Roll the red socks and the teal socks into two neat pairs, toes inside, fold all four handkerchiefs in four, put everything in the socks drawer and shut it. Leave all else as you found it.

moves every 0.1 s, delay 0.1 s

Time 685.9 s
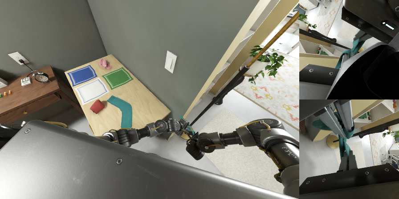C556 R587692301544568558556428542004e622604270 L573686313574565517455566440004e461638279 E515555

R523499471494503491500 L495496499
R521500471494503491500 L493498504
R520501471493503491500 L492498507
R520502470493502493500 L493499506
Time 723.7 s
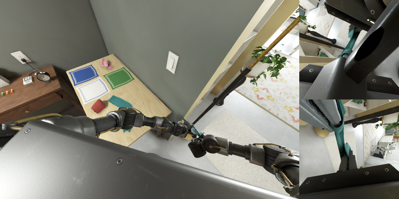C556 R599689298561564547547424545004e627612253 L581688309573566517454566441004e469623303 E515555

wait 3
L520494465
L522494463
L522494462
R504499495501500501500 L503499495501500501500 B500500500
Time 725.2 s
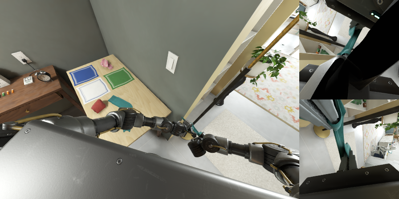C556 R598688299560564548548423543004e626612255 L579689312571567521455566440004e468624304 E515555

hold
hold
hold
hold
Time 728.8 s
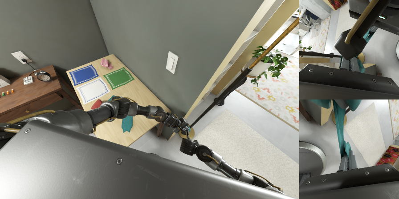C556 R578699282548587515585450519004e610632224 L571684307575565491437568464004e460616315 E515555

hold
R502505473 L507491472
R503505471 L508490467
R503505470 L508489464
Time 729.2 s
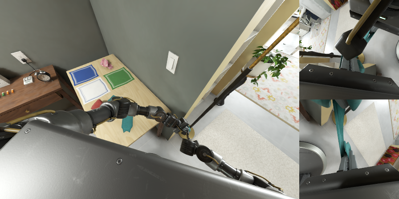C556 R578699281548587515585450519004e611632224 L571684306575565492437568463004e460616314 E515555

R503505470 L508489462
R503505469 L508490462
hold
hold
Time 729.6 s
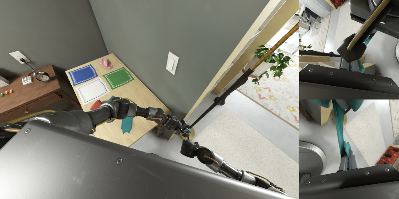C557 R577699275547587514585451520004e611631216 L570684299575566492437568463004e457617307 E515555

L506490461500508497500
hold
hold
R499498483503500500500 L498494482502500500500 B500500500
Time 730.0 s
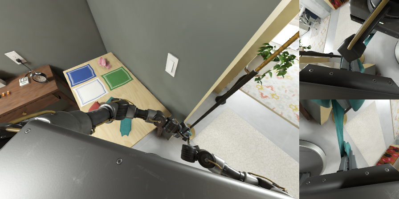C558 R575699265547587513585451521004e610630206 L568683289575566491436567463004e453619295 E515555

R498498483
L500495477503502499500
hold
hold
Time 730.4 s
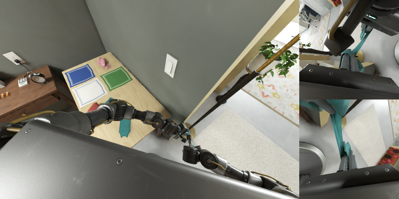C558 R576697267547587517585451519004e612628208 L565684291574567495437567461004e449620296 E515555

hold
hold
hold
R503507486
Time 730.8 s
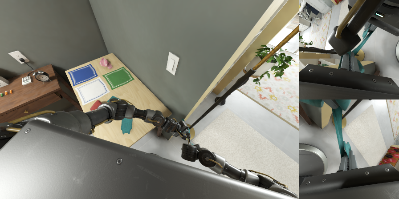C557 R577697277547586518585450515004e614630221 L568683302574567498438568462004e456618309 E515555

L510496484
hold
hold
hold
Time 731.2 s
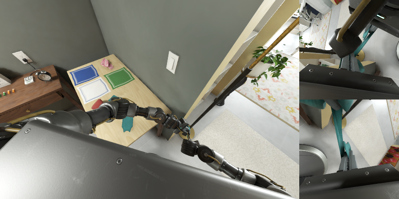C556 R579698283547586518585450515004e613631226 L571683308574567497437568462004e459617315 E515555

hold
L504494480
hold
R500503481 L504494481
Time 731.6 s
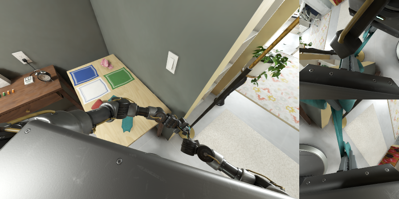C556 R579698283547587518585450516004e612631226 L570683308574567496437568462004e459617315 E515555

R501503482 L505495482
R501503483 L504495482
L504495482
R500503483 L504495483
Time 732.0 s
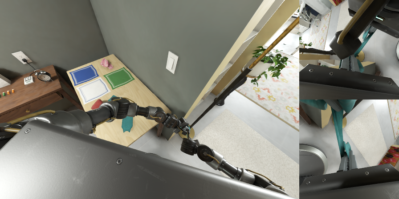C556 R578698284547587517585451516004e611631226 L570684308574567496437568462004e459617315 E515555

R500503484
R501503484 L504495484
R501502484
R501502484 L504496484
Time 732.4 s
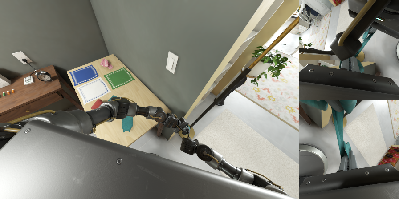C556 R578698284547587517585450516004e611632226 L570684309575567495437568462004e459617315 E515555

R500502485 L503496485
R500502486
L503496485
R501502486 L504496486
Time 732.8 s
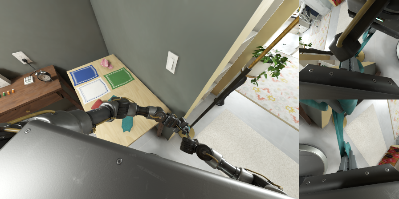C556 R578698285547587517585450517004e611632227 L570684309575566495437568462004e459617316 E515555

L504496486
R500502487 L503496486
R500502487 L503496487
R500502488 L503496487
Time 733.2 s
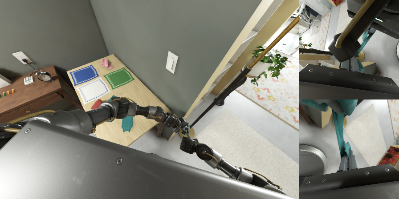C556 R578698286547587517585450517004e610632227 L570684309575566495437568462004e459616316 E515555

R500502488 L503496487
R499502488 L503497488
R500501488
R500501488
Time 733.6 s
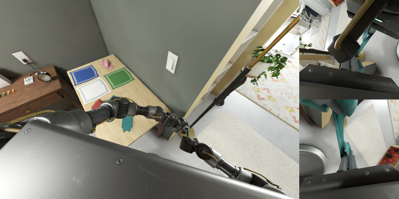C556 R578698286547587517585450517004e610632228 L570684310575566495437568463004e459616316 E515555

R500502488
hold
hold
R501500493497496498500 L504497491500502499500
R502499497497494497500 L506498494500501498500
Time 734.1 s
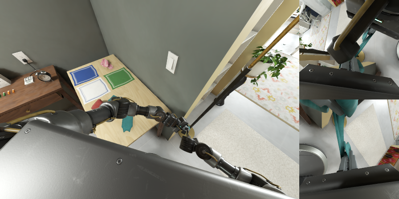C556 R578698287547586517585450517004e610632228 L570684310575566495437568463004e459616316 E515555

R502499500497493496500 L506499495500501498500
R502498502497493496500 L506499497500500498500
R501498504497493496500 L506499499
R501498505498493497500 L506499500500500498500
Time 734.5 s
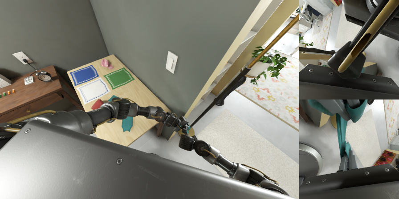C555 R579697291551584519579445527004e609632234 L572685313576565497439569461004e460617316 E515555

R501497507498493497500 L505500501500499498500
R501497507498493497500 L505501501500499499500
R500498504 L503500500
R499499501499498499500
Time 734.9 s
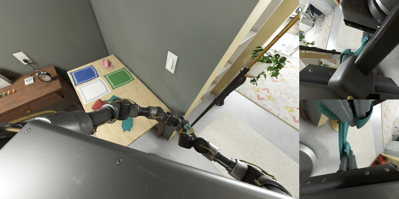C555 R579696295553582522574442534004e609631237 L573685315577564498441570460004e461618316 E515555

hold
hold
R499501497 L501499497
hold
R498501499500499501500 L500499499500500499500 B500500499
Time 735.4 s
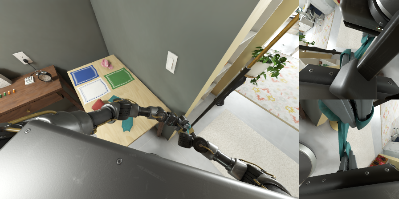C555 R579696295554581522574442535004e609631238 L573685315577564498441570460004e461618316 E515555

R497500500 L498499500 B500500495
R496500501 L497499500500500500500 B500500490
R496500501500498500500 L497499500500499500500 B500500486
R495500503500497500500 L496499501500499500500 B500500484
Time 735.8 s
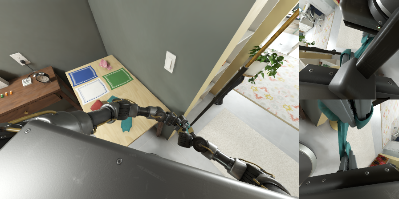C555 R578696296553581523573442535004e608631239 L572685316577564500442570459004e460618316 E515555

R494500504499497500500 L494499502500499500500 B500500481
R492501505499497501500 L492498503500499499500 B500500480
R491501505499496501500 L491498502500499499500 B500500479
R489500506500496500500 L491498502500498499500 B500500480
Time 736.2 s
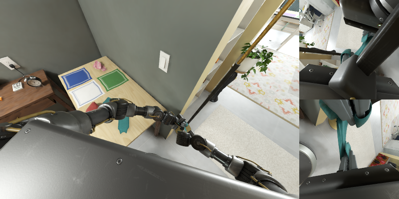C556 R576696299552582525572442538004e607632241 L568686319577564503443570457004e456618316 E515555

R489500506500496500500 L492498502500498499500 B500500482
R490501505499496500500 L492498501500499499500 B500500484
R491501504499496501500 L493498500500499499500 B500500488
R492500503499496501500 L494498499499499499500 B500500492
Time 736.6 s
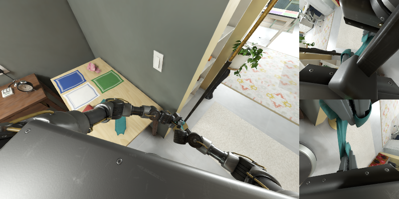C555 R571696304551582528570442542004e604632245 L563685323577564508446570454004e450619317 E515555

R493500503 L495498498
R494501502500498500500 L496498499500500500500
R495500501500498500500 L497498499
R496500500 L498499499500500500500
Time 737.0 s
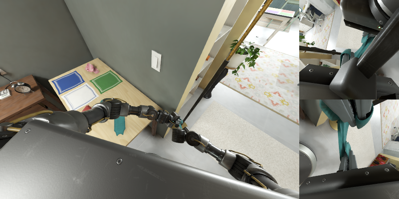C555 R569696306550581529569442544004e602632248 L560685324576564509447570452004e447619318 E515555

hold
L500499498
R499500499 L500499498
hold
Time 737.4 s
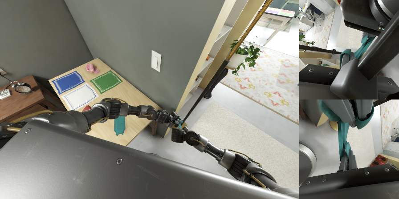C555 R568696306550581529568442544004e602632248 L559685325576564509447570452004e446619318 E515555

R499500498
hold
hold
R504498498 L499499500500500500514
R508496497 L497498500500500500531
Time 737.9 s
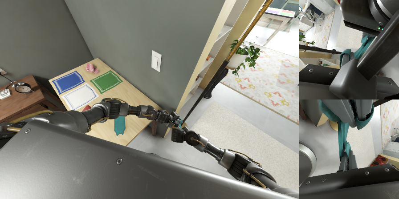C555 R569695306550581529568442544004e602632248 L559685325576564509447570452004e446619318 E515555

R510496495500499501500 L497497499
R509497494 L497496499500501500532
R507498494 L497491497
R505500495 L497485495500500500507
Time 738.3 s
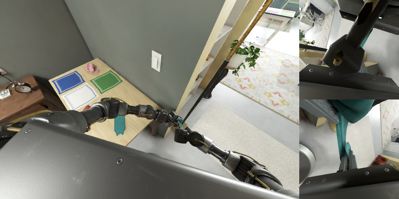C555 R572694305549582530569442544004e605631246 L558684325576564509447570452038e445619318 E515555

R504501495 L496482493
R505501494 L497481492501500500504
R505501493 L497482492
R505501493 L497483493
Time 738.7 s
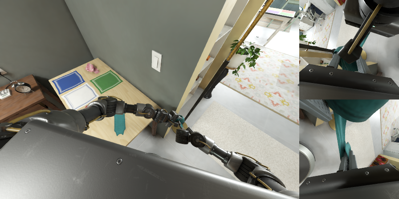C555 R574694304549582530569442544004e607630245 L556676322576564509447570452045e441617320 E515555

L497489496
hold
hold
hold
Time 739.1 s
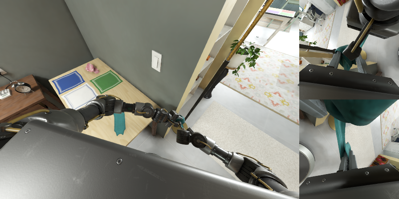C555 R574694304549582530569442544004e608630244 L555673321576564509447570452045e440616321 E515555

R502501495
hold
hold
L500500501
L499500502
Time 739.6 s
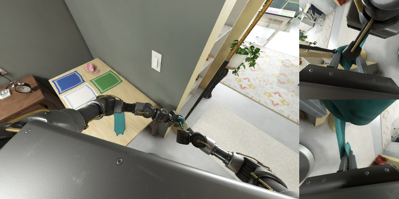C555 R574694304549582530569442544004e608630244 L555673321576564509447570452045e440616321 E515555

hold
hold
hold
L499499498499500500500
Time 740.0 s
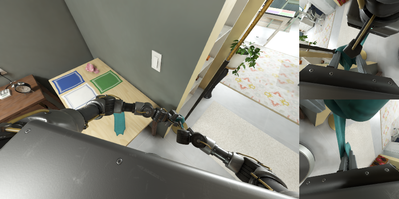C555 R574694304549582530569442544004e608630244 L555673322576564509447570452045e439616321 E515555

L492494495497499504503
L483489493496498509505
L478486492495498512500
L477486491494498512500
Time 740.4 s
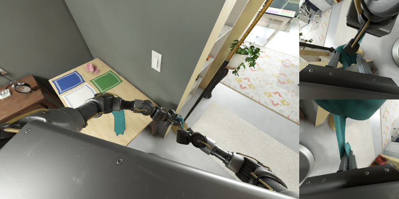C555 R574694304549582530569442544004e608630244 L550671320571570508443563448050e438614323 E515555

L475487491494498512500
L473490491495499513500e502480516
L471491491495499513500e503478516
L472492491495499512500
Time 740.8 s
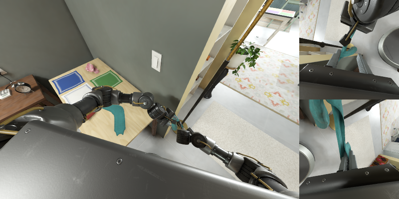C555 R574694304549582530569442544004e608630244 L538665316556583502434547442050e438605330 E515555

L482494494497499508500
L493498497
hold
hold
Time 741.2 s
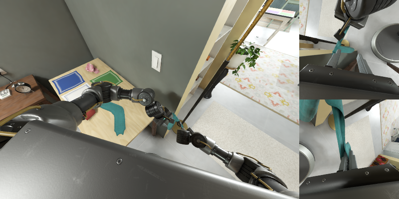C555 R574694304549582530569442544004e608630244 L533664315550586501431541440050e438602332 E515555

hold
hold
hold
hold
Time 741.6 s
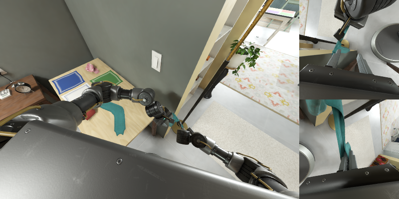C555 R574694304549582530569442544004e608630244 L533664315550586501431540440050e438602332 E515555

hold
hold
hold
hold
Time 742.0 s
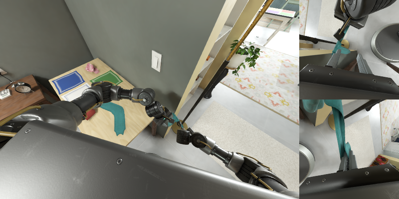C555 R574694304549582530569442544004e608630244 L533664315550586501431540440050e438602332 E515555

hold
hold
hold
hold
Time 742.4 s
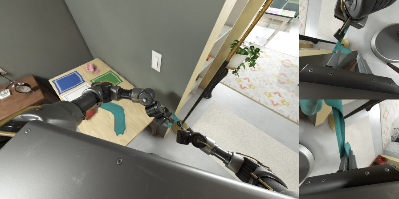C555 R574694304549582530569442544004e608630244 L533664315550586501431540440050e438602332 E515555

hold
hold
hold
hold
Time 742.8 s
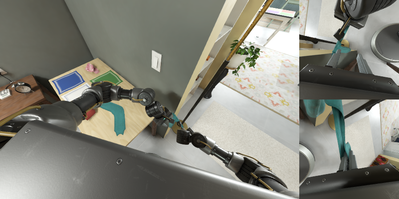C555 R574694304549582530569442544004e608630244 L533664315550586501431540440050e438602332 E515555

hold
hold
hold
hold
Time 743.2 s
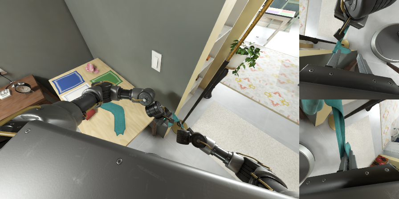C555 R574694304549582530569442544004e608630244 L533664315550586501431540440050e438602332 E515555

hold
hold
hold
hold
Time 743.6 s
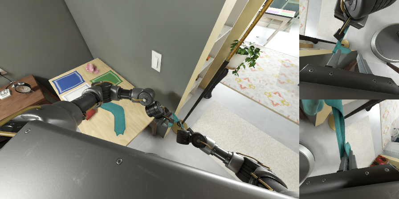C555 R574694304549582530569442544004e608630244 L533664315550586501431540440050e438602332 E515555

hold
hold
hold
hold
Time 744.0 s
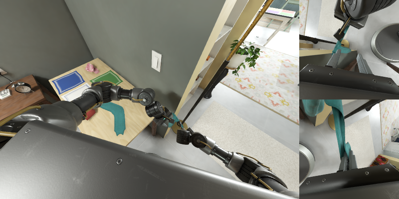C555 R574694304549582530569442544004e608630244 L533664315550586501431540440050e438602332 E515555

hold
hold
hold
hold
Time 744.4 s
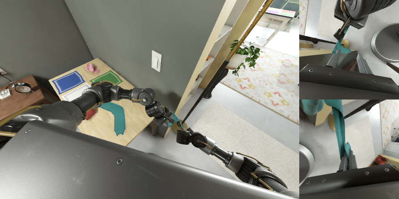C555 R574694304549582530569442544004e608630244 L533664315550586501431540440050e438602332 E515555

hold
hold
hold
hold
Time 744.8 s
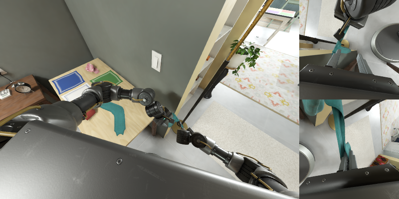C555 R574694304549582530569442544004e608630244 L533664315550586501431540440050e438602332 E515555

hold
R501501496501498501500 L516513502504502496500
R501501496503498502500 L531527505509504491500
R501501496503498502500 L536535506511505489500
R501501495503498503500 L536534507512505489500
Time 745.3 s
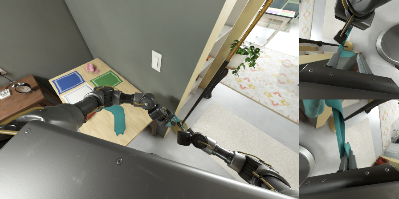C555 R574694304547581535569442542004e611628246 L543673317558581505433552447050e440610326 E515555

R500501495504497503500 L536534507512504489500e514522480
R501501496504497502500 L534531507512504489500
L521519504508502493500
R501501495499499501500 L508506501
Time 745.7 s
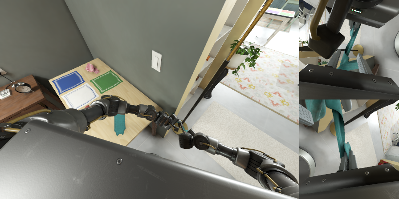C555 R574694305544580541570441541004e615623251 L555686320569571513438567459050e446617319 E515555

hold
R500501494 L500499499501500499500
hold
hold
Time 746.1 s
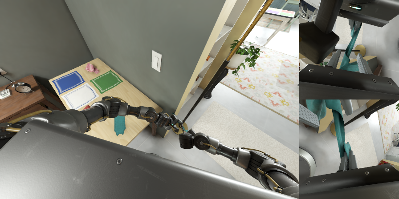C555 R574694305543581541570442541004e615623251 L556686320570570514439568460050e446618319 E515555

L501500499
hold
L502501499500500500497
L509508500
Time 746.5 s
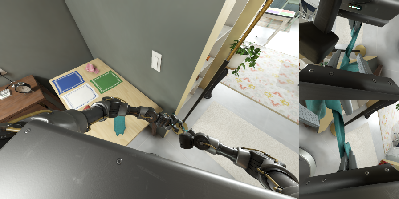C555 R574694305543581541570442541004e615623250 L556686320570570514439568460050e446618319 E515555

L518516501
L522520501
L521519501
L513511500
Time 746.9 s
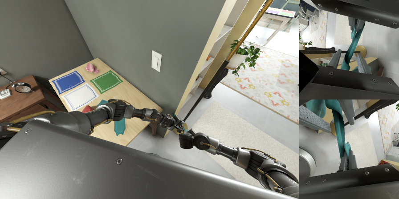C555 R574694305543581541570442541004e615623250 L564694321570570513439568460047e456620314 E515555

hold
hold
L499500499500500500460
L500500499500500501460
